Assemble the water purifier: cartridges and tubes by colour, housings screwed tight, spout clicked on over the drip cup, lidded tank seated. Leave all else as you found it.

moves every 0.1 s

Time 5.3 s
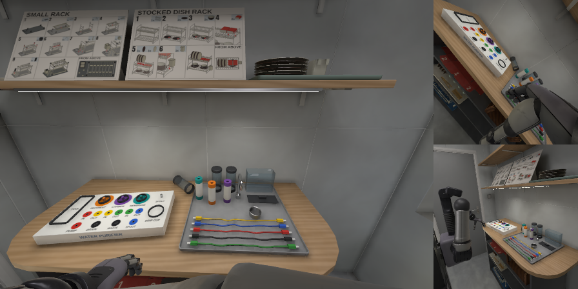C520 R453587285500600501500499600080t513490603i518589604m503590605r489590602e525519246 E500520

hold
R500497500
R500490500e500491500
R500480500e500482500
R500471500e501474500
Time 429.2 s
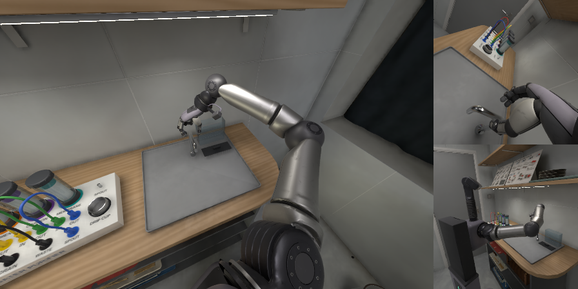C545 R475592358500600500400500494036t513515605i520564605m505564605r492534556e557565320 E457545

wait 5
R499499498
hold
hold
R499499499
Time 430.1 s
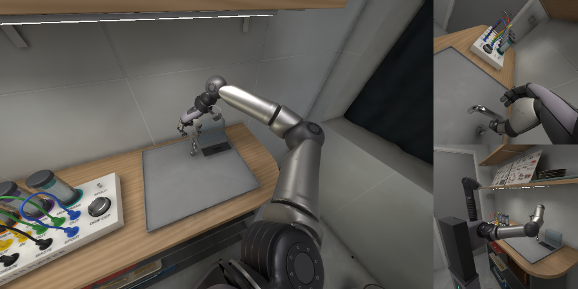C545 R474593358500600500400500494036t513515605i520564605m505564605r492534556e557566320 E457545

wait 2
R500511500t500506500i500495500m500495500
R501523501
R502532501t500506500i500495500m500495500
R502531501t500505500i500495500m500495500
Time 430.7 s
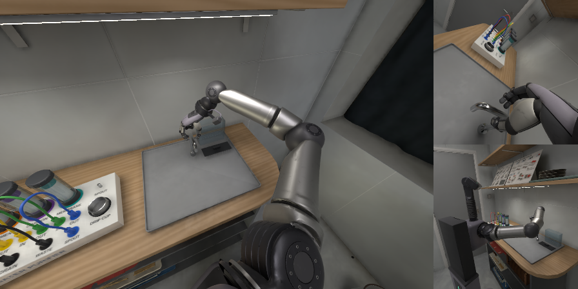C545 R475598358500600500400500493026t513520605i520559605m505559605r492534556e558567320 E457545

R501522500t500505500i500495500m500495500
Rt500504500i500495500m500495500
Rt500504500i500495500m500495500
Rt500505500i500495500m500495500
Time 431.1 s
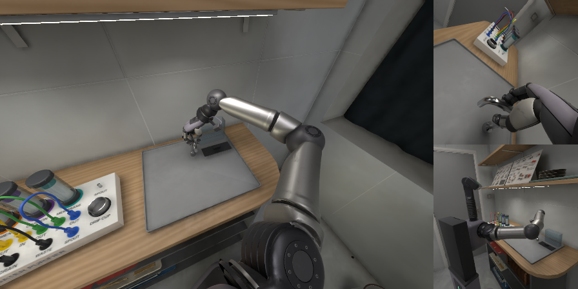C545 R475604358500600500400500493015t513526605i520553605m505553605r492534556e558569320 E457545

Rt500505500i500495500m500495500
Rt500505500i500494500m500495500
R499499499t500505500i500494500m500495500
Rt500505500i500494500m500495500
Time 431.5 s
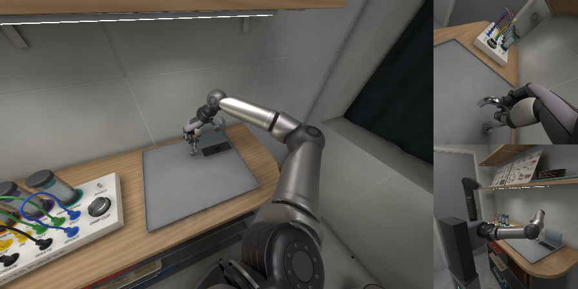C545 R475604358500600500400500493003t513531605i520546606m505547606r492534556e558569320 E457545

Rt500506500i500495500m500495500
Rt500510497i499494498m500495498r500500499
Rt503523489i496487494m499490494r500500498
Rt506536477i494481489m499485489r500500497
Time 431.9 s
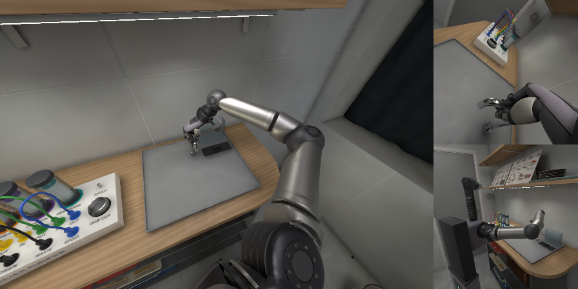C545 R475604358500600500400500493000t512535604i520543606m504541604r492534555e558568320 E457545

Rt507537475i494480488m499485489
Rt507534477i495479488r500500498
Rt506530480r500500498
Rr500500498
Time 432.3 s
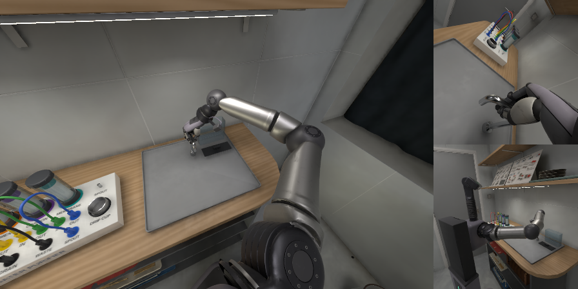C545 R475604358500600500400500493000t513541602i520542605m505537601r492534552e558568320 E457545

Rm499489493r500500498
Rr500500498
Rr500500498
Rm499491494r500501498
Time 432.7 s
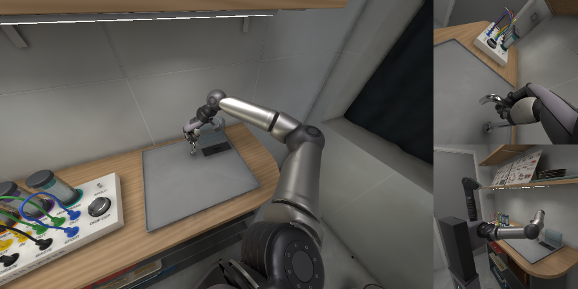C545 R475604358500600500400500493000t513541602i520542605m504536601r492534550e558568320 E457545

R500494499r500501498
R500484499
R499472498r500501498
R497462497
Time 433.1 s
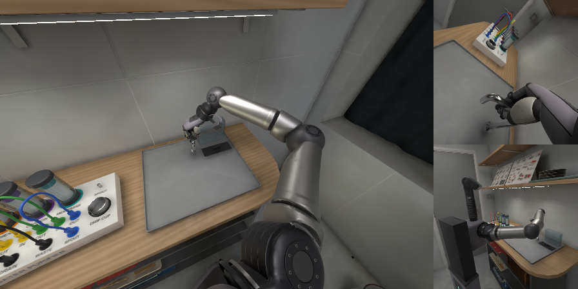C545 R475601358500600500400500493000t513541602i520542605m504535600r491536548e558568320 E457545

R485461489500499500500
R467467478i493479488e479486508
R448476467500498500500e471485510
R436484459500497499500e463483511
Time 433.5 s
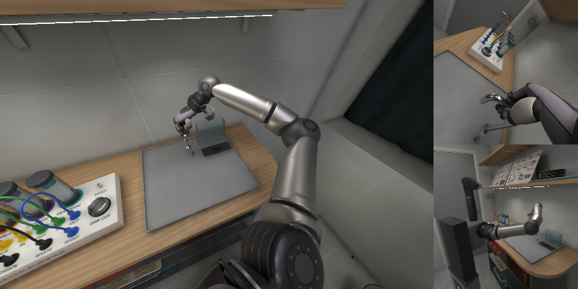C545 R467590353500600500400500493000t513541602i520542605m504535600r491536547e552563322 E457545

R430488456500497500500e455481511
R429490454500496500500
R429491454
R429491454500497500500
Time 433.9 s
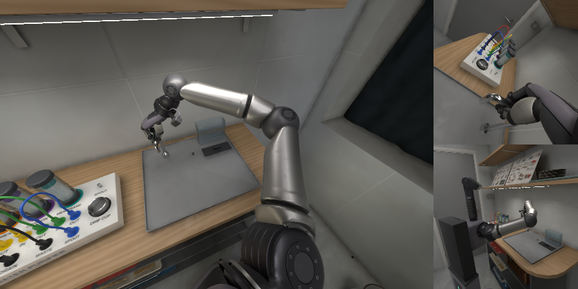C545 R445587339500600500401500489000t513541602i520542605m504535600r491536547e538557325 E457545

R428491454500497500500e439483499
R428491454500497501500t505528481
R428491454500496501500
R429491455
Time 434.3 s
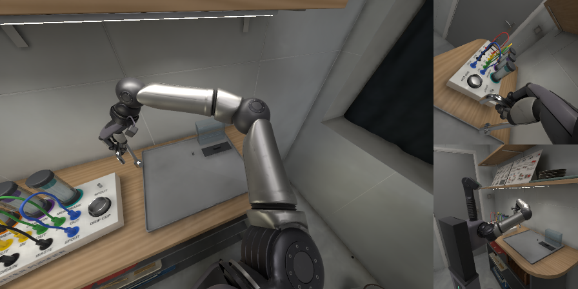C545 R422584325500600500401500485000t513541602i520542605m504535600r491536547e518551324 E457545

R431492455501497500500
R435495457501497501500e436495476
R445500464
R460506473500498501500
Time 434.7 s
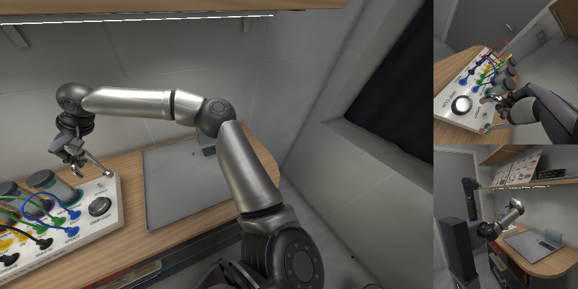C545 R401582312500600500402501482000t513541602i520542605m504535600r491536547e497548317 E457545

R476508484
R488506491
hold
hold
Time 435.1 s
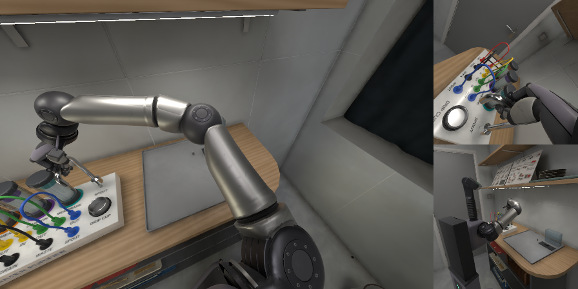C545 R394585308500600500402500481000t514541602i520542605m504535600r491536547e491549314 E457545

Rt505527482i493479487m499493496
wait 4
R501499499
hold
hold
hold
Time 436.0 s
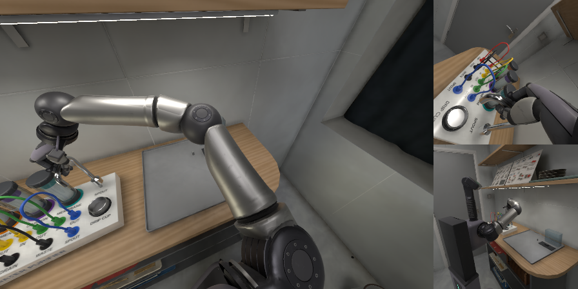C545 R394585308500600500402500481000t514542602i520541604m504535600r491536547e491549314 E457545

R499502499500496500500
R498504500500492500500
R497506501500489500500
R497506502500489500500
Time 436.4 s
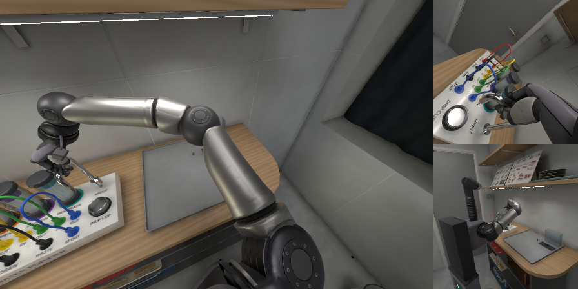C545 R394586308500600500403500475000t514542602i520541604m504535600r491536547e490551314 E457545

R498504501
R499503499501496500500
R500504499
R500505498
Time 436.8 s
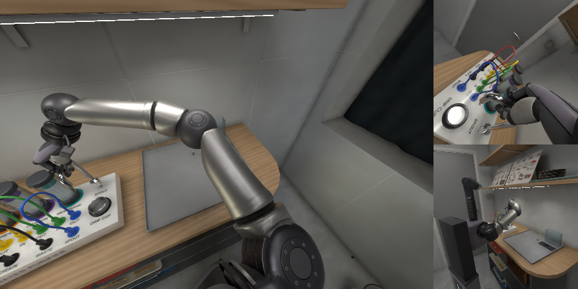C545 R393587309500600500405500468000t514542602i520541604m504535600r491536547e488553314 E457545

R501506499
R502506499t505526483
R503505500
R503505500
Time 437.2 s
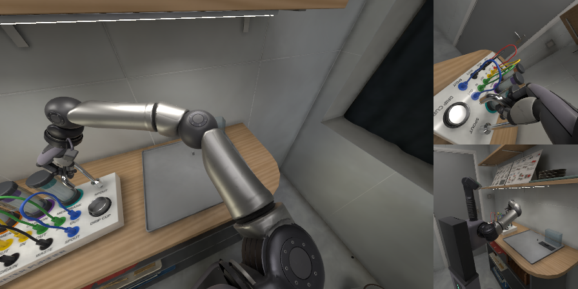C545 R394590309500600500405500468000t514542602i520541604m504535600r491536547e489554315 E457545

R503506500
R503507500
hold
hold
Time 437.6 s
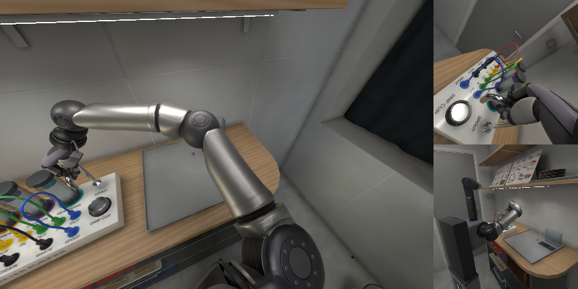C545 R395592310500600500405500468000t514541602i520541604m504535600r491536547e490554316 E457545

hold
hold
R500504499
R499509500
R499512501
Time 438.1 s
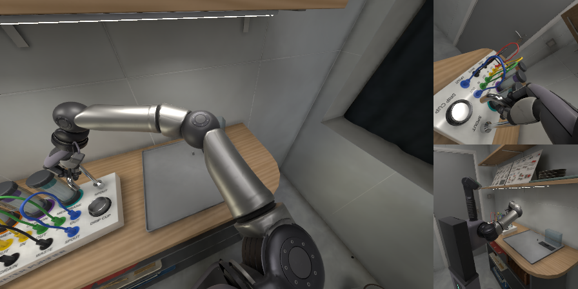C545 R395593310500600500405500468000t514542602i520541604m504535600r491536547e490555316 E457545

R499514502
R498517503t504526484i493479487
R497520505499500498500
R497521505t505530479i494483491m499492495e497513502
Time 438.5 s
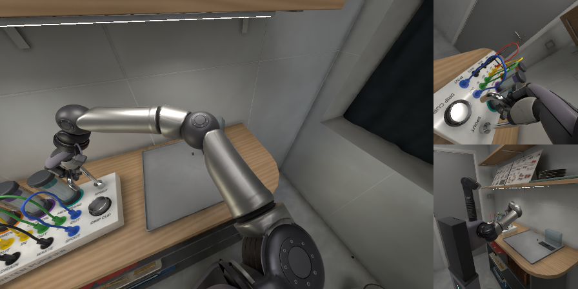C545 R393594311497600501405498468000t513542602i520541604m504534600r492537547e489556317 E457545

R499522505
R499523505
R499522505
R500515503
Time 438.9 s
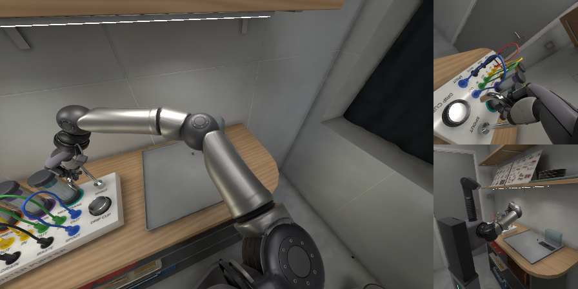C545 R392594311496600502405497468000t513542601i520541605m504534600r492537546e488557318 E457545

R501508501
R502503500
R502499499
R503497499
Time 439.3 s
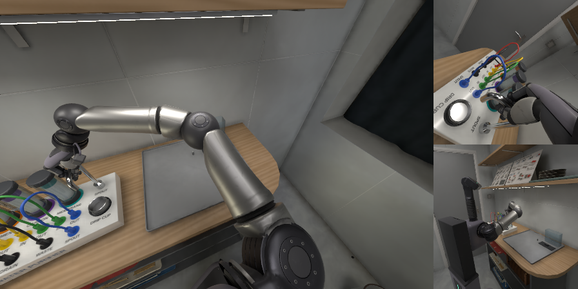C545 R394593310499600501405499468000t513542601i521541605m504534600r492537547e490555316 E457545

hold
R502497499
hold
hold
hold
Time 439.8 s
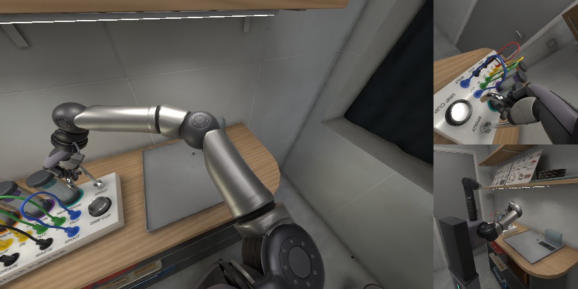C545 R395593309500600501405500468000t513542601i521542605m504534600r492537547e490555316 E457545

R501499499500500500500
hold
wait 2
R502498499t503519489i496489494m500496497
Rt500503498i499498499m500499499
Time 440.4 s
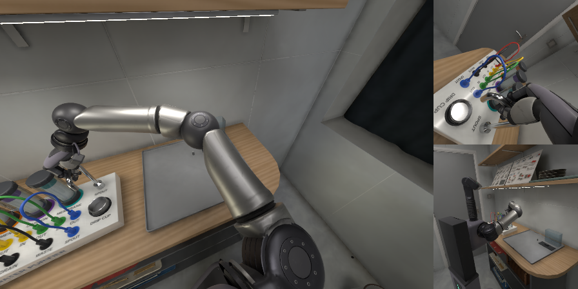C545 R394593310500600501405500468000t513542601i521542605m504534600r492537547e490555316 E457545

R502497498t500499500i500501500m500501500
R502497498499500500500t500497500i500502500m500502500
Rt500497500i500503499m500503500
R502497499499500500500t499492501i501506500m500509502r500499501
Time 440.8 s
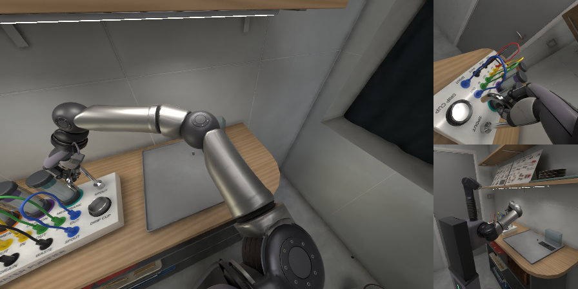C545 R395593309500600501405500468000t514541601i521546605m504537600r492536547e490555316 E457545

R501498499t499480503i500514500m501522504r500498504
Rt499478503i500515500m501530504r500498506
Rt499483502i499511500m501520503r500498506
Ri498506501m501507502
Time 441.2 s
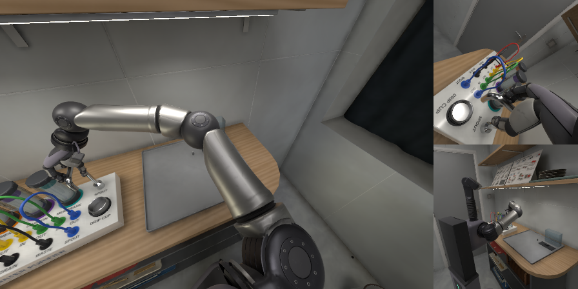C545 R395593309500600500405500468031t513519604i521561605m505564604r492534554e490555316 E457545

Ri498502500r500500502
Rt500498500i499501500
Rm500499500r500500501
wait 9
R500499499
hold
R500498499
R500497499
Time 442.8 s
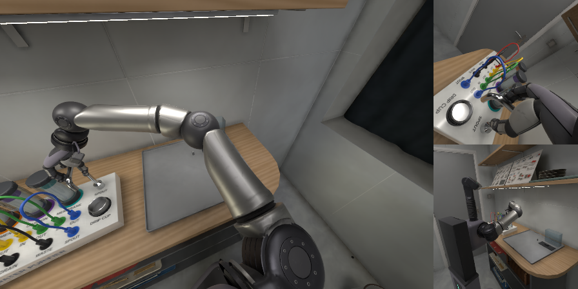C545 R395593309500600500405500468033t513517604i520562605m506563605r492534555e490555316 E457545

R500491499
R500480498
R501466498502503500500i500499500m500499500
R504450495506511499500
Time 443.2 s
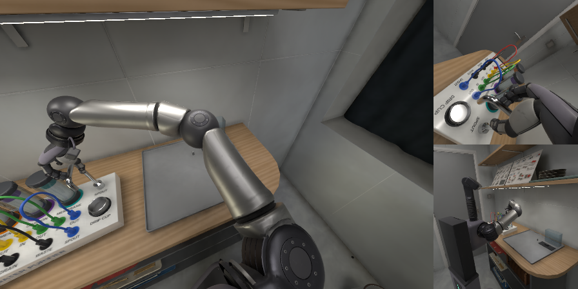C545 R395588309500600500405500468033t513517604i520562605m506562605r492534555e489553315 E457545

R509440495510521497500e508457481
R520437497514530496500
R533442504515535496500
R549452515514537497500
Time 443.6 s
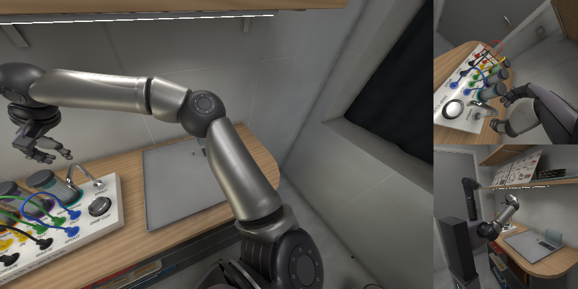C545 R400569309505599512400506495032t513517604i520562605m506562605r492534555e494538309 E457545

R563465525511536498500e553463493
R572479533507533500500e562475502
R575489537505529501500e566487507
R576495538503526502500e567494509
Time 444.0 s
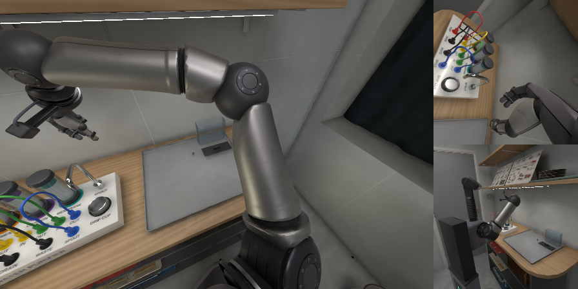C545 R421560319512597519406505533032t513517604i520562605m506562605r492534555e512528308 E457545

R576498538503524501500e565501508
R576499538503524501500e564506506
R575502539503524501500e561512505
R575505539502523502500e559517504
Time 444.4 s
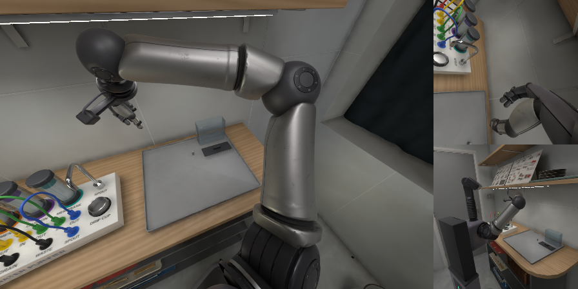C545 R445559332515597519418501557032t513517604i520562605m506562605r492534555e533529310 E457545

R573510540501523502500e556525505
R569519542500521503500e552537510
R564529543499520503500e548546512
R558541543499518504500e544551511
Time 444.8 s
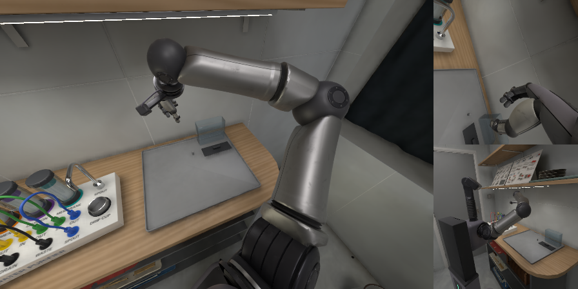C545 R468564346515598516434498575032t513517604i520562605m506562605r492534555e550539313 E457545

R551551542497516505500e540553508
R544560540497514505500
R537565539496511506500
R533569538495510506500
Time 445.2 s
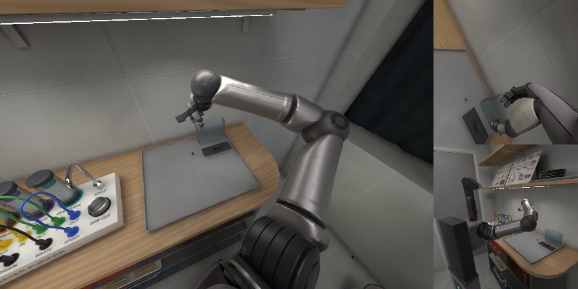C545 R484582359512599510448497585032t513517604i520562605m506562605r492534555e562556315 E457545

R530571537495509507500
R530571537495509507500
R529571535496508506500
R526568532496508506500
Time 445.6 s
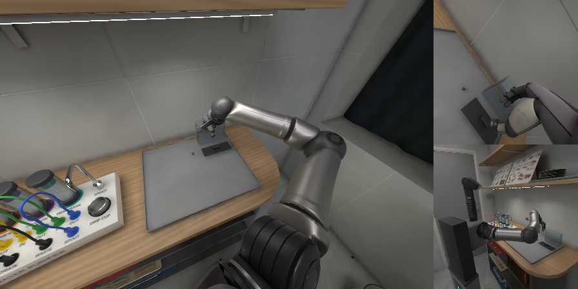C545 R493605371505600503456499590032t513517604i520562605m506562605r492534555e568570314 E457545

R521563526497506505500
R514551517
R508537509499502502500
R504520503
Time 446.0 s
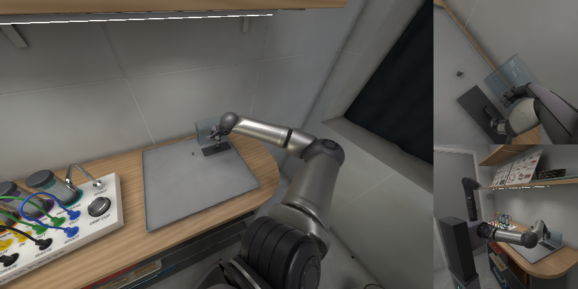C545 R499623378500600500461500592032t513517604i520562605m506562605r492534555e570575313 E457545

hold
R500502500
hold
hold
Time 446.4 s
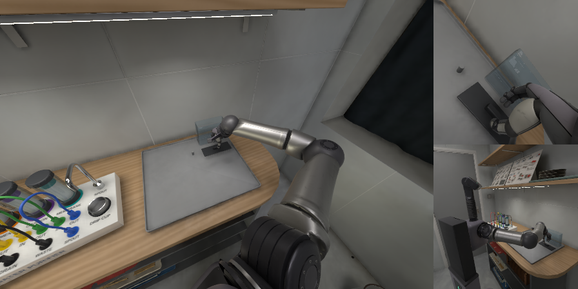C545 R499626378500600500462500592032t513517604i520562605m506562605r492534555e570575313 E457545

R499507502500501500500t500502500i500497500m500497500
R499514504t500504500i500495500m500495500
R499520505i500495500m500495500
R499520503t500504500i500495500m500495500
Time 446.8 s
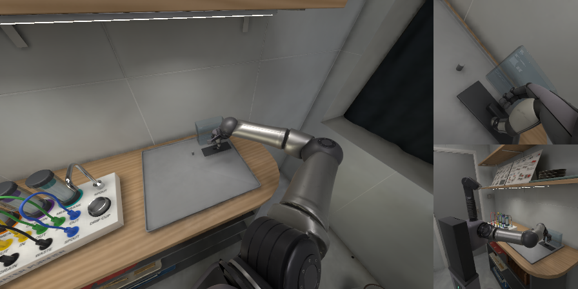C545 R499629379500600500462500593025t513519604i520557605m506558605r492534555e569574314 E457545

R500514501t500503500i500495500m500495500
R500508499t500503500i500495500m500495500
Rt500504500i500495500m500495500
Rt500504500i500495500m500494500
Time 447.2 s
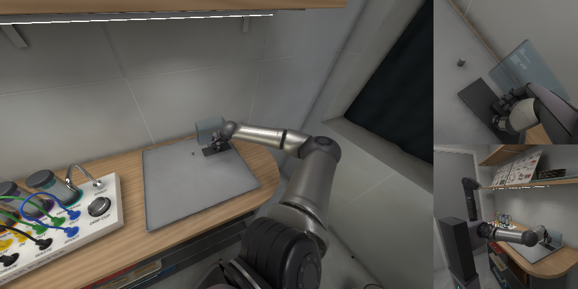C545 R499633380500600500462500593016t513523604i520552606m506552606r492534555e568573314 E457545

Rt500504500i500494500m500494500
Rt500504500i500494500m500494500
Rt500502499i500498499m500498499
Rt500507498i499497498m499497497r500500499
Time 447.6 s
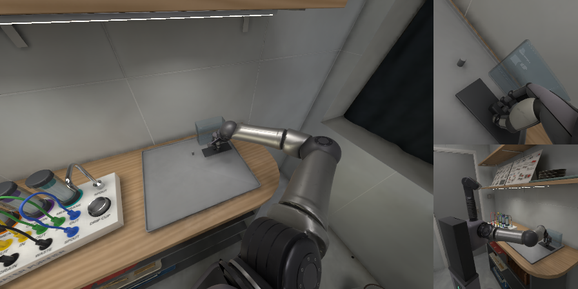C545 R499633380500600500462500593011t513524605i521548606m506548606r492534555e568573314 E457545

Rt501512496i498495497m499495496r500500497
Rt501514496m499494497
hold
Ri499494498r500500498
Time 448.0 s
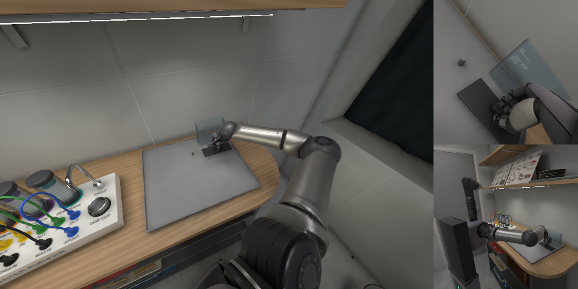C545 R499633380500600500462500593009t513526604i519548605m505548605r492534553e568573314 E457545

R499499500r500500498
Rr500500498
hold
R499499499r500500498
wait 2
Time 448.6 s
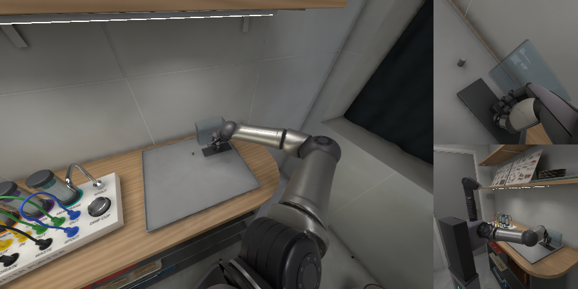C545 R499633380500600500462500593009t513526604i520548605m505548605r492534549e568573314 E457545

R499487499r500501498
R499472499
R499452500
R499436500
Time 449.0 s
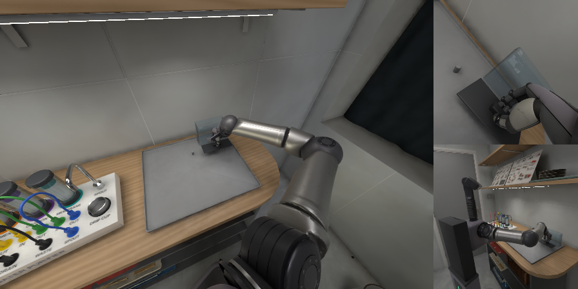C545 R499624380500600500462500593009t513526604i520548605m505548605r492535547e569573314 E457545

R498425502r500501500
R497419505500500499500
R492423516
R487434529e469458513
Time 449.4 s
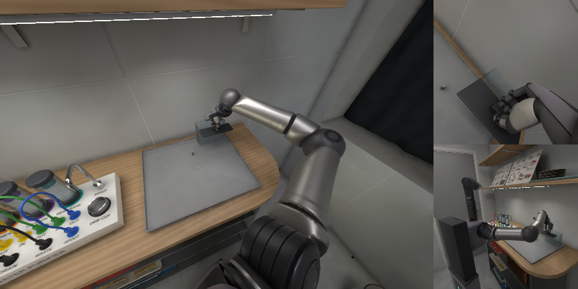C545 R498600383500600500463500593009t513526604i520548605m505548605r492535547e567567314 E457545

R481461543
R478489550
R481511542
R487519528
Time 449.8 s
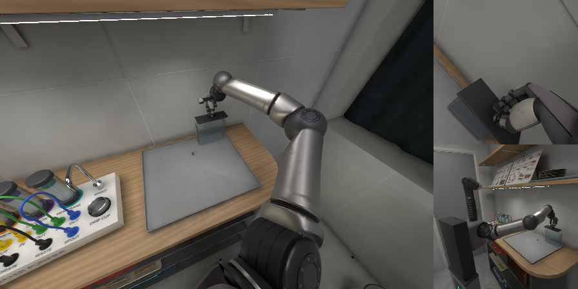C545 R492595397501600499462501593009t513526604i520548605m505548605r492535547e553556320 E457545

R494517513
R498510505
R500504501
hold
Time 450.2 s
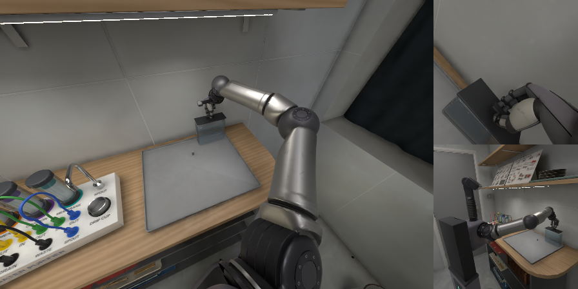C545 R491599400500600500462501593009t513526604i520548605m505548605r492535547e549556321 E457545

hold
hold
hold
R500501498503500502500
R500504498506499503500t500512497r500501499
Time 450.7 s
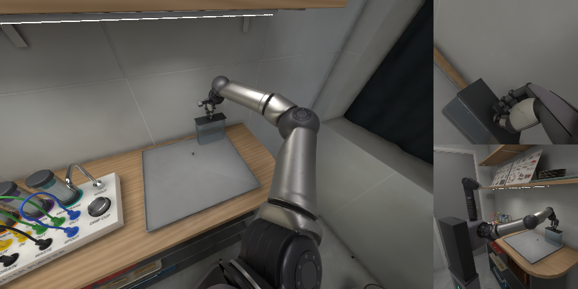C545 R491599400500600500462500593009t513526604i520548605m505548605r492535547e550556321 E457545

R501507497507498503500
R500508497506498503500
R500508498
R499508498
